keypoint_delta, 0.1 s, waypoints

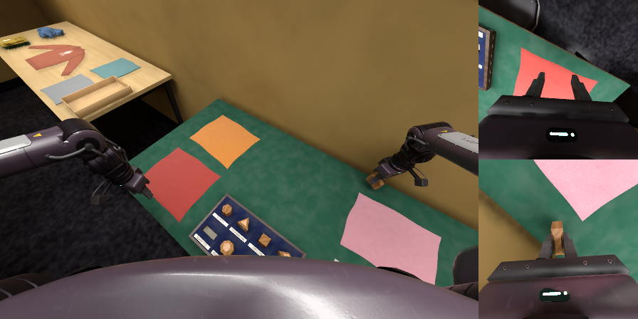R 589 648 347, 0 100 0, -96 0 -29, 19. L -349 562 251, 0 100 -1, -95 0 30, 53. Base. Head 0 54. Camera 1505, 0 82 58, 100 0 0

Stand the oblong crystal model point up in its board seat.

R470480490494500499506500501 L500500500500500500500500500 B500500500 E499500
